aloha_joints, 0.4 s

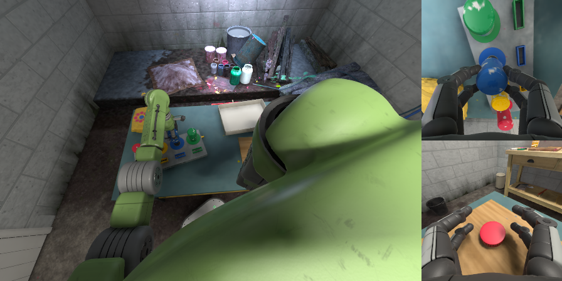R joints 64 8 35 24 -29 -115 -116, 44 -643 56, -91 -22 -34, -23 97 0, 70, tips 19 -42 146, 18 44 147, -18 44 146, -18 -45 147. L joints -34 29 42 26 41 -119 43, 544 -125 142, 0 -1 -100, -85 53 -1, 35, tips 18 26 146, 18 -26 146, -18 -25 146, -18 25 146. Torso joints 792. Base. Head -37 60. Camera 86 -43 801, 39 -29 -87, -60 -80 0
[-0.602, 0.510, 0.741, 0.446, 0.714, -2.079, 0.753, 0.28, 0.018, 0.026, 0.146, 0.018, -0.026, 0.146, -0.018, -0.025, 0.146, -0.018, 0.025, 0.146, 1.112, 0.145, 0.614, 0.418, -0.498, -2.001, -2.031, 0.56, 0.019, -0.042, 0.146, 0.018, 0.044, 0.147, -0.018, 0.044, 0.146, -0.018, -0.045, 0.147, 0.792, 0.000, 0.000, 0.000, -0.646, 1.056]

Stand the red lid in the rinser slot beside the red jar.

[-0.600, 0.516, 0.636, 0.461, 0.645, -1.944, 0.677, 0.16, 0.018, 0.013, 0.142, 0.019, -0.006, 0.139, -0.017, -0.005, 0.139, -0.017, 0.006, 0.140, 1.109, 0.232, 0.509, 0.357, -0.516, -1.956, -1.982, 0.39, 0.019, -0.033, 0.146, 0.018, 0.032, 0.147, -0.018, 0.032, 0.147, -0.018, -0.032, 0.147, 0.792, 0.000, 0.000, 0.000, -0.645, 1.056]
